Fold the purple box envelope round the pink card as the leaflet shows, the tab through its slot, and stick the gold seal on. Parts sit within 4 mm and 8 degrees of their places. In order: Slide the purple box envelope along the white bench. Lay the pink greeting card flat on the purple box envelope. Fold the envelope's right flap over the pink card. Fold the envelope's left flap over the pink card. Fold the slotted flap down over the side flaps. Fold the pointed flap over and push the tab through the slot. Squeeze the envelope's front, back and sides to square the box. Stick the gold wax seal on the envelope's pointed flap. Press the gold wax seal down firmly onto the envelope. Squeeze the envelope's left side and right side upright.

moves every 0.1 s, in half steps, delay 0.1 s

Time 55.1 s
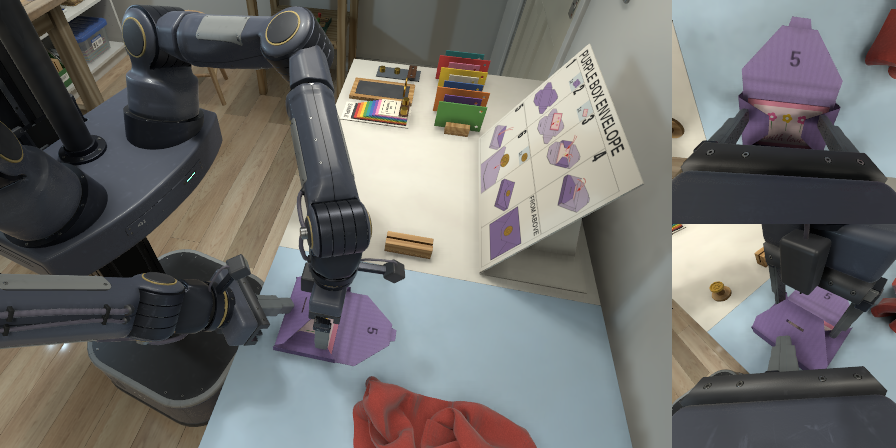C549 R481655340567564538549500413000e392565286 L497659338494600503481501402100e485577409

R500512500
R498508501
hold
R497508503
hold
L498506501
L501492502
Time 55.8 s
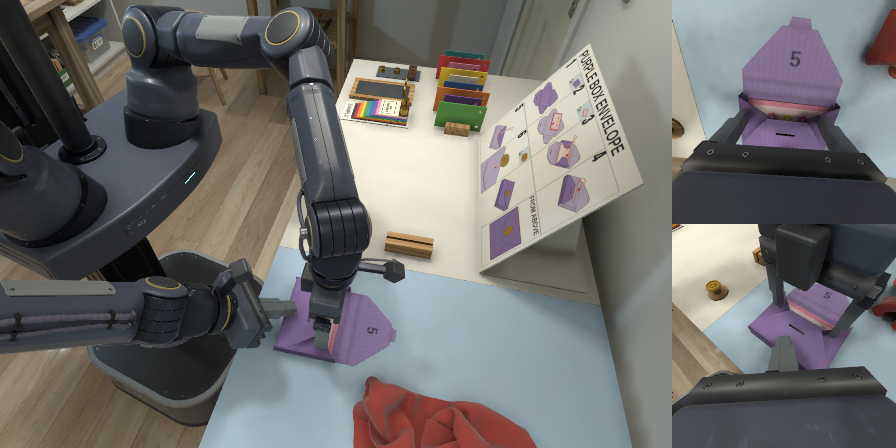C549 R482656339567563538549500413000e393568285 L497659338494600503481501402100e485577409

L504476502496502501500
L511464501493508498500
L516460500489514496500
L514474501493512498500
L507490502
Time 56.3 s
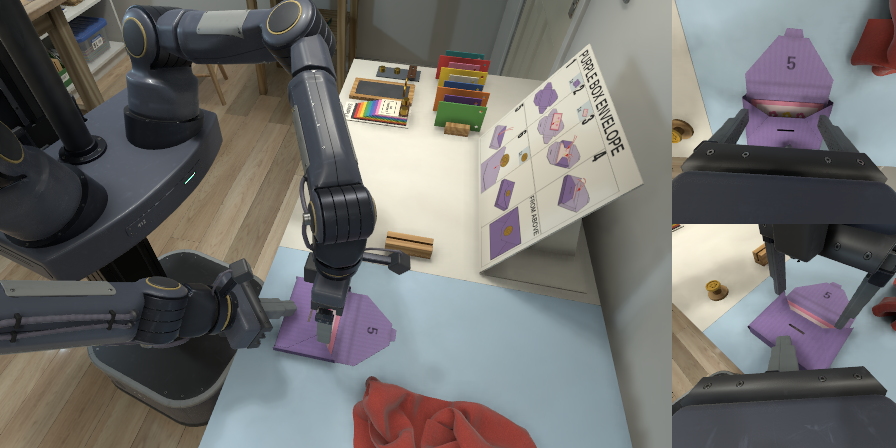C549 R482656339567563538549500413000e393568285 L499653337495600498475497403100e486573412

hold
hold
L511494501492512496460
L525488502485526491460
L533484502481530490460
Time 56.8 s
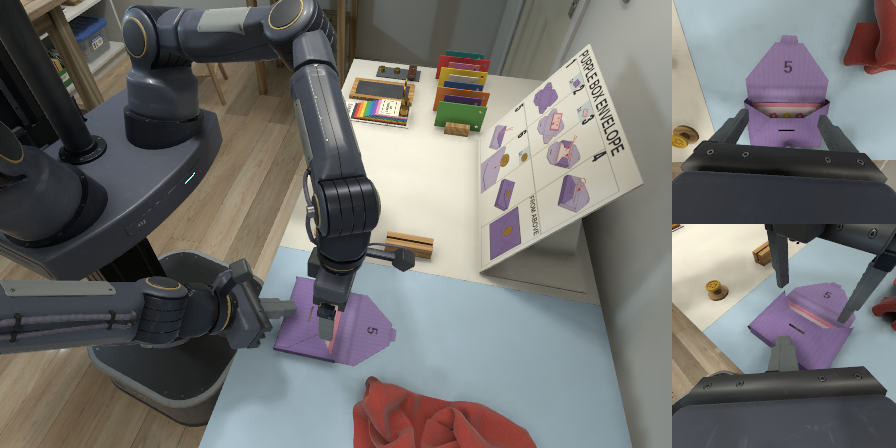C549 R482656339567563538549500413000e393568285 L502651337497600494467494406100e487572415

R497508503500498503500 L531486500481530490500
R497508503500492503500 L528490500482530491460
R497508503500482503500 L526490500482532491460
R498508504500472503500 L523494499481532490464
R499508506500466500500e486554483 L520496499480530491500
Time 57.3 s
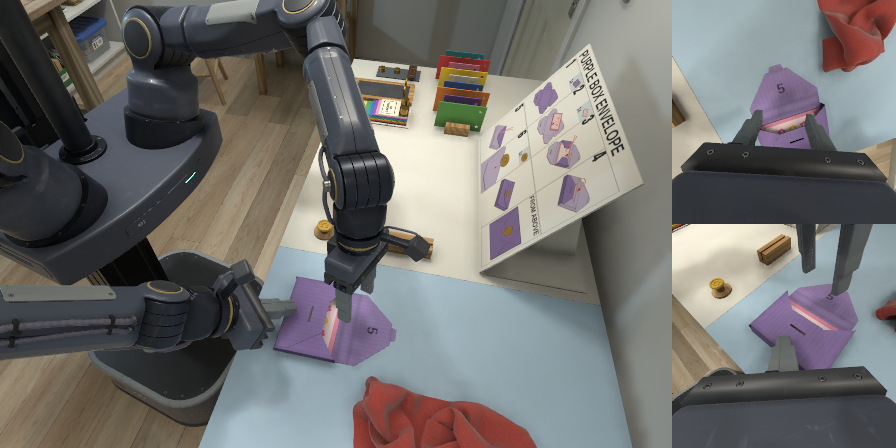C549 R482656340565564542555500416000e392570284 L509648337501598480443484420060e491572423

R499508506500464500500e485566481 L518500500481530492500
R497508505500462500500e495562488 L516502500482532491500
R495508504501462502500e509550495 L514504499482530491500
R495508504501460502500e517544499 L512504498481530490500
R498508504498462501500e525538502 L513504500481530490500
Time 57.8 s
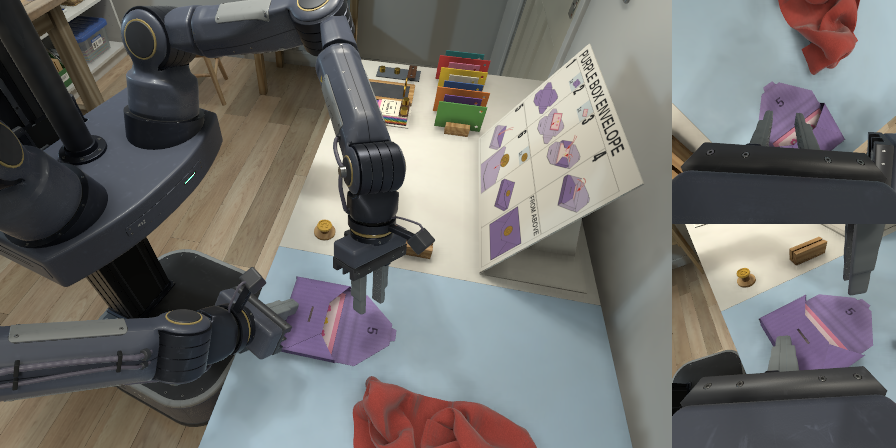C549 R482656341548562562579500438000e389584280 L514648336501593463421478443032e495576432

R497508505498462501500 L513506500482530491500
R495508504500462500500 L513506500482532491500
R494508502500464500500 L510506500482532491500
R497508503498470501500 L510504500481530490500
R497508503498478501500 L510504500481530490500
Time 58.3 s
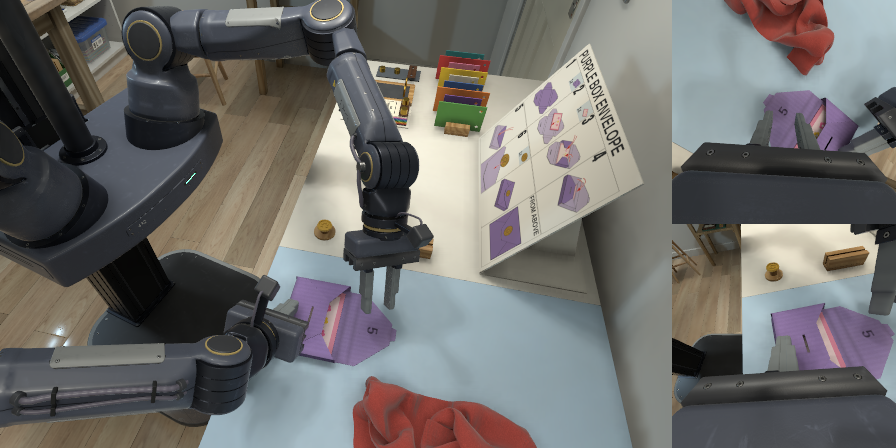C549 R482656341523561576596500471000e398592282 L518650336495585447406479475032e498587441

R497510503498488501500 L511504501482532491500
R496514501 L508506501482532491500
R496516501 L507508499482530491500
R496520501 L507514496482530491500
L505526493482530491500
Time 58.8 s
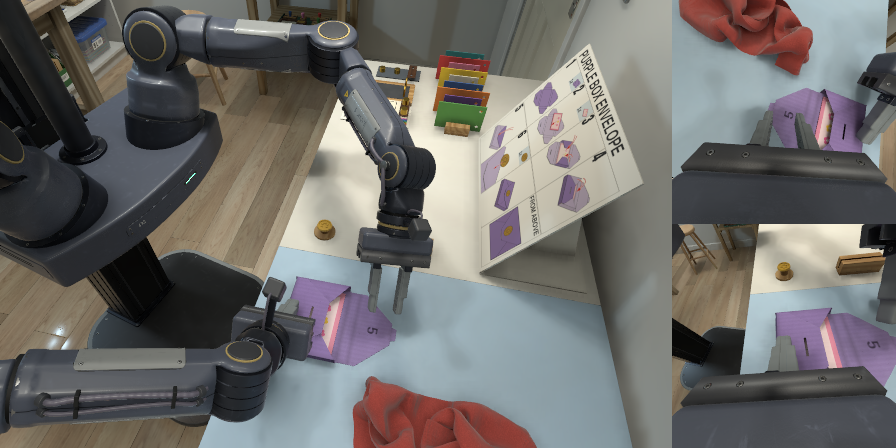C549 R482656341518560578598500478000e400593283 L520652335487576437401485503032e499597444

L498536491484524493500
L495534494491514495500
L496526498497506497500
L494514499
L491504502
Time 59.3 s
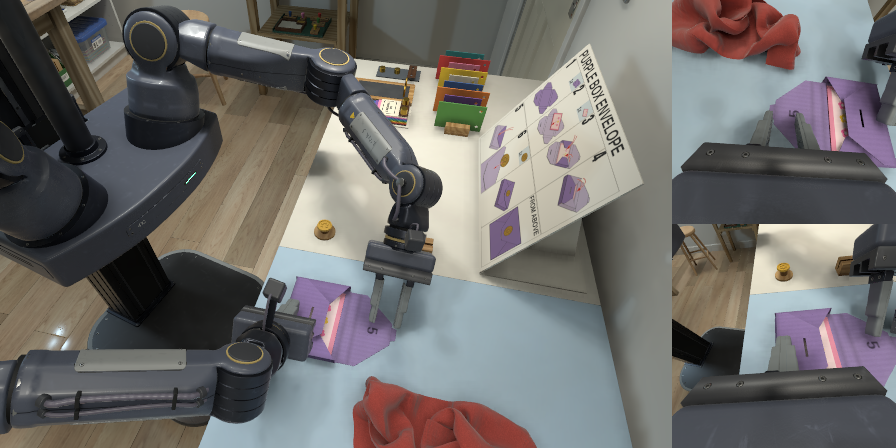C549 R483656341518560578598500478000e400594283 L521660334479570432403492522032e497608443

L488502502
L487502503
hold
hold
hold
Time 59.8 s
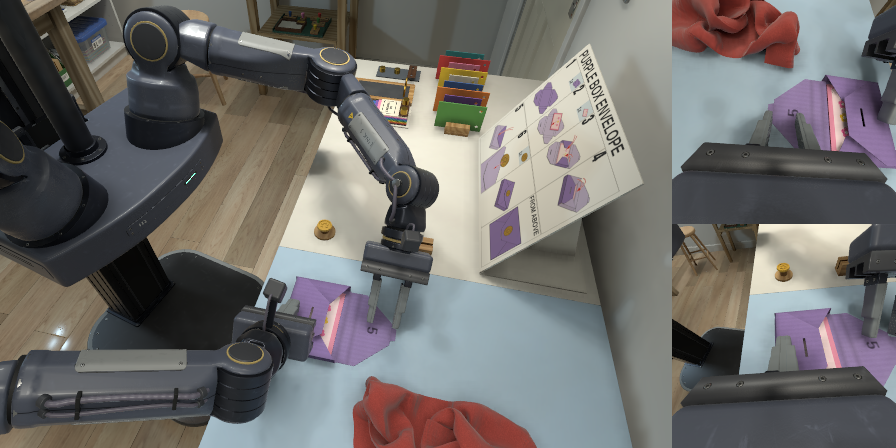C549 R483656341518560578598500478000e400594283 L520660334480570432402493521032e497608444

R493520501 L490498500
R494522499 L490494500
L493492501
R493522501 L493492501
L497496500
L503502497
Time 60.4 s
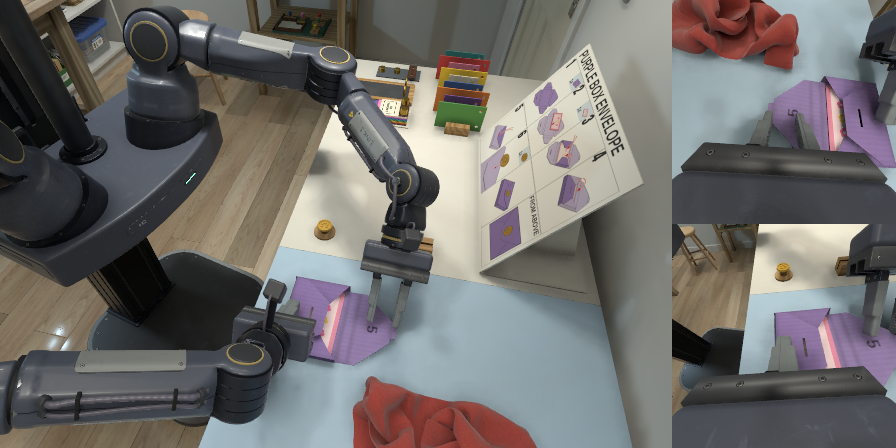C549 R483656341518559578598500478000e400594283 L520659334480571432403492521032e498608444

L503506497
L500508500
L493504504
L488500505
L490496503
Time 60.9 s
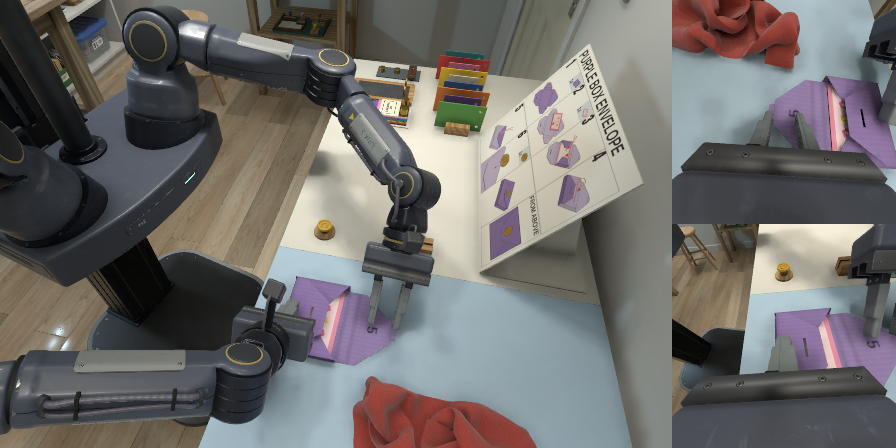C549 R483656341518559578598500478000e400594283 L520660334479570432403492521032e497608444

L491492502
L491488502
L490484503500502503500
L489482506502502506500
L488480510502502509500
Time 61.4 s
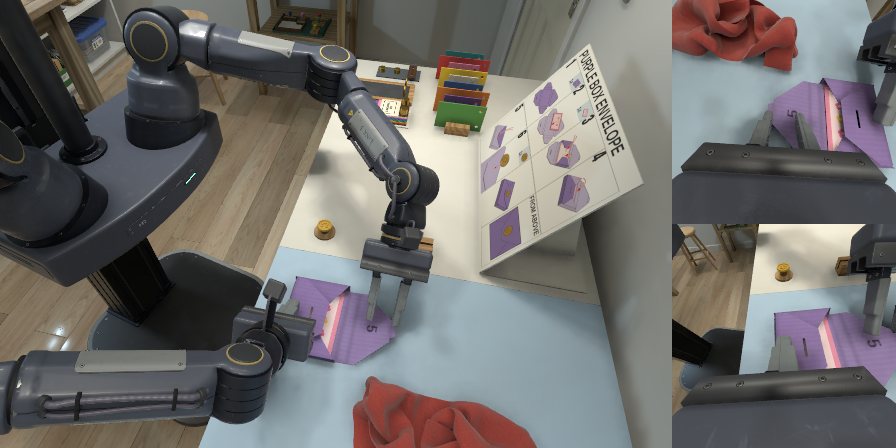C549 R483656341518559578598500478000e400594283 L520657334479570432403492521032e498607444

L487476513502502509500
L484478516504500507500
L481478515
L477478513
L475478513
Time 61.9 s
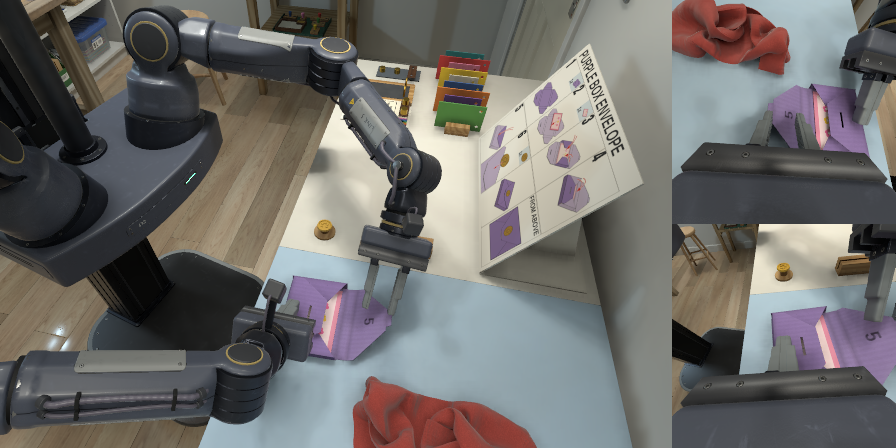C549 R483656341518559578598500478000e400594283 L517651337476570433403487521032e499603448

L478484511
L503496503
L529508491
L540518480
L540526473
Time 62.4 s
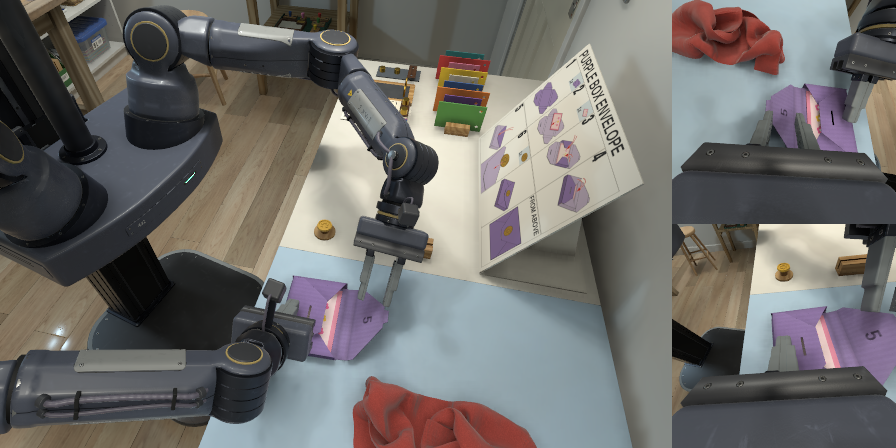C549 R483656341518560578598500478000e400594283 L517650338475570433403486521032e499602448

L524530463
L508528460
L500516472
hold
hold
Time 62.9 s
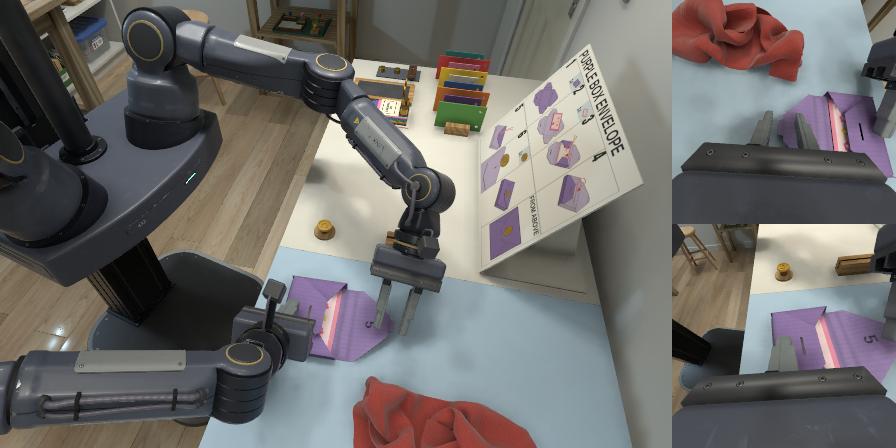C549 R483656341518559578598500478000e400594283 L522657329475570433403486522032e496607435

hold
L495506509
L490512516
L486508514
L484502508499500498500
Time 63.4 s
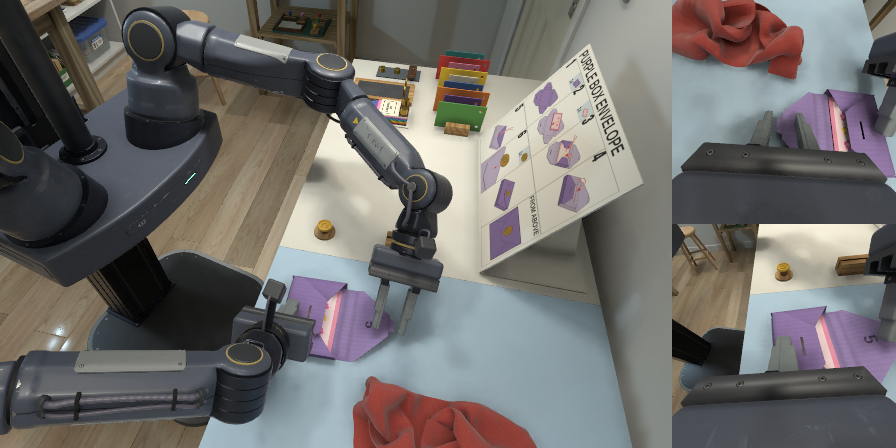C549 R483656341518560578598500478000e400594283 L521658331475570433403486521032e497608438

L488502505497500487500
L490504503495502475500
L488508502494502471500
L487508503494502471500
L490504503495502481500
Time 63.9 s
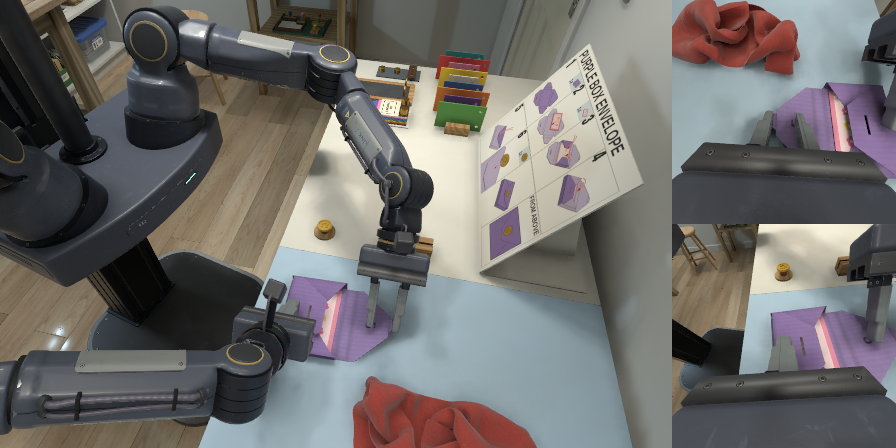C549 R483656341518560578598500478000e400594283 L519659332488571430402505521032e498606446

L490502503
L488502502501500504500
L488502502503500510500
L491500502504500515500
L496500501504500517500
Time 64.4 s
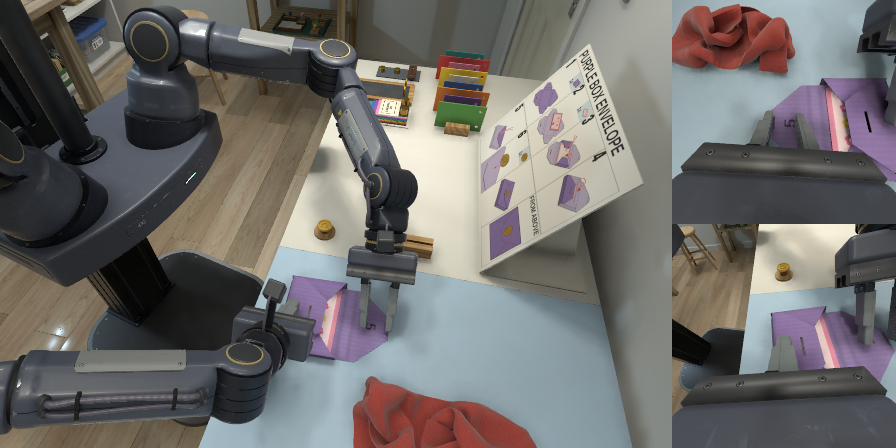C549 R483656341518560578598500478000e400594283 L517660332489571430403506522032e498606446

L497498500503502513500
L498498501501502507500
L506492501501500507500
L512486498503498510500
L519488495504500515500
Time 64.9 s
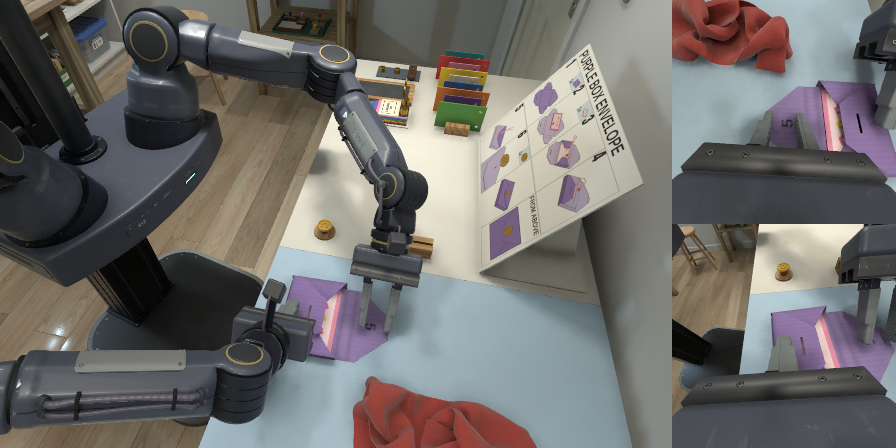C549 R483656341518560578598500478000e400594283 L517659332482570431403496522032e498607444

L522494495503500516500
L513498497502500512500
hold
hold
hold
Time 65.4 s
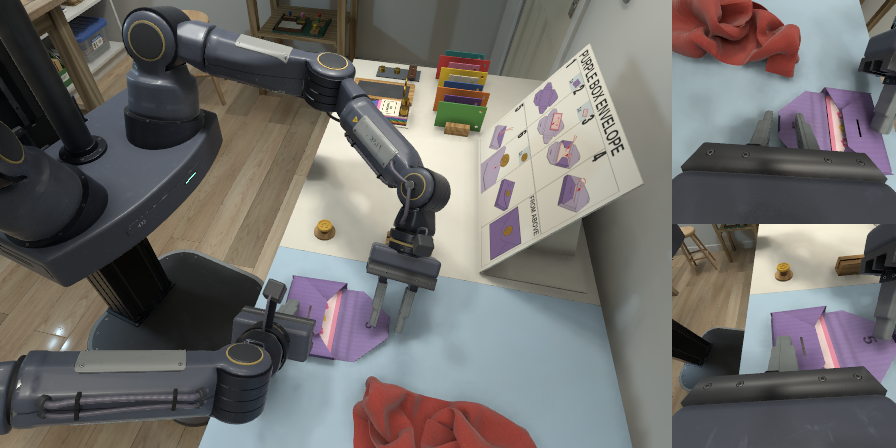C549 R483656341518560578598500478000e400594283 L521657331474570433403486522032e497608438

hold
hold
L497506503500496500500
L494514505500492500500
L488510505500492500500
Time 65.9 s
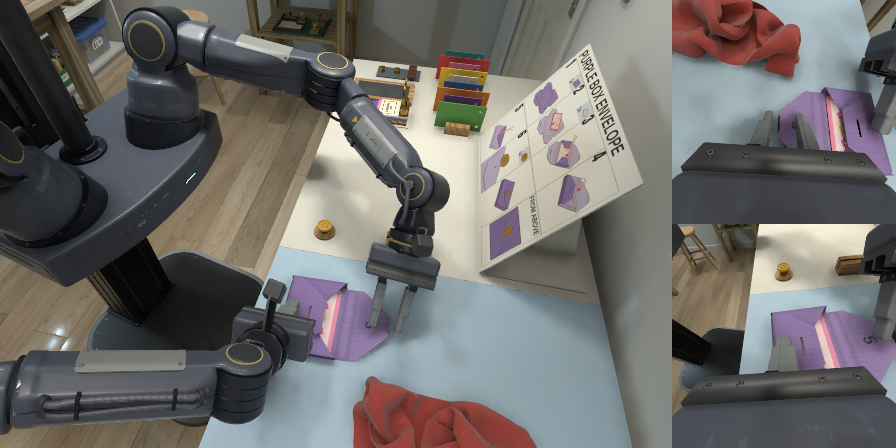C549 R483656341518560578598500478000e400594283 L520658331476570433403486520032e497608440

L485502504
L487492503
L494486502
L493482504
L490478503
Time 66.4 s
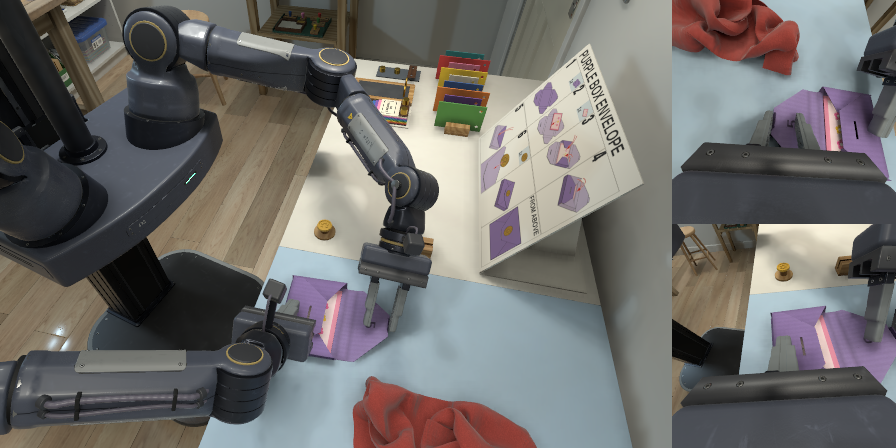C549 R483656341518560578598500478000e400594283 L518658332478570432402486517032e497607442

L487476503
L484476503
L481480505
L478486505
L477494503
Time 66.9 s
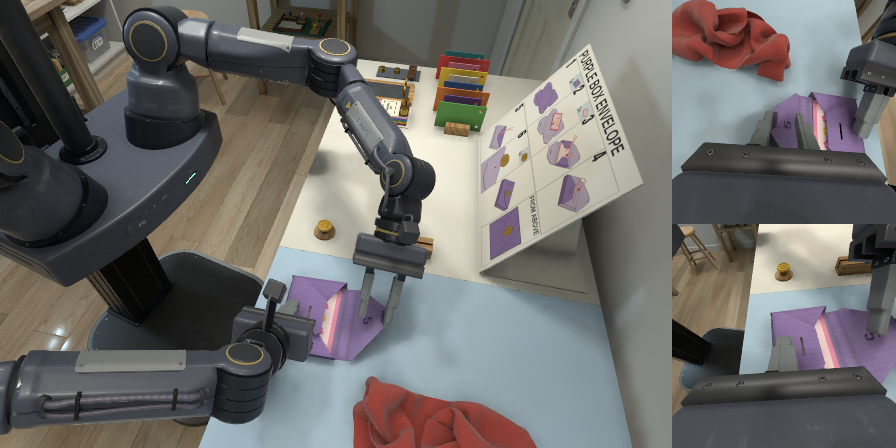C549 R483656341518560578598500478000e400594283 L515652333478570432403486517032e498604445

L475506505
L475514505
L478516505
L480520504
L478522505
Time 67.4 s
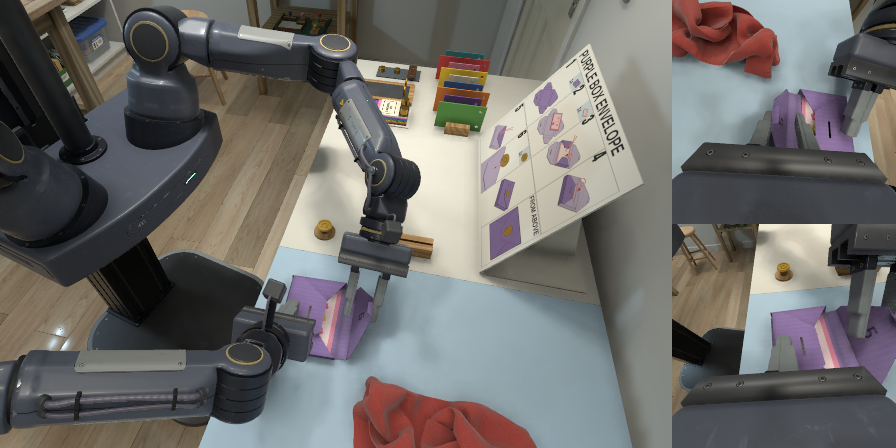C549 R483656341518560578598500478000e400594283 L509654334478570432403486517032e498603448

L480522504
L483520504
L487514503
L490508503
L491504502
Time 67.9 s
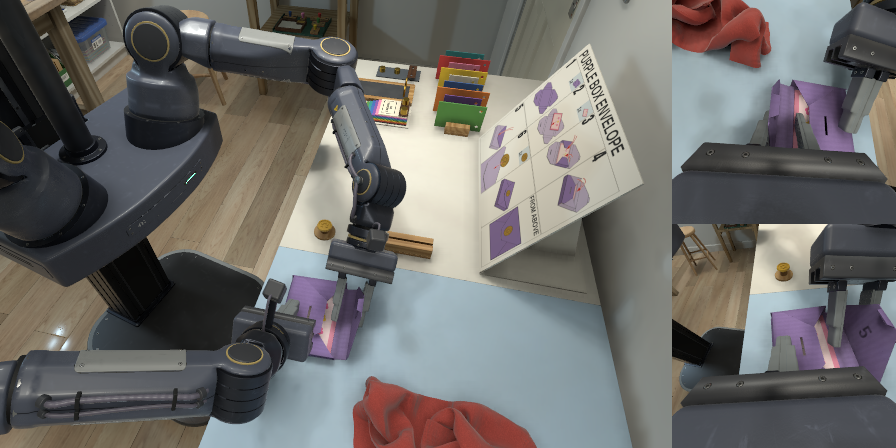C549 R483656341518560578598500478000e400594283 L505659334478570432403486517032e498606449

L488500502
L490496503
L494492502
L494488502501502502500
L493486501501502504500
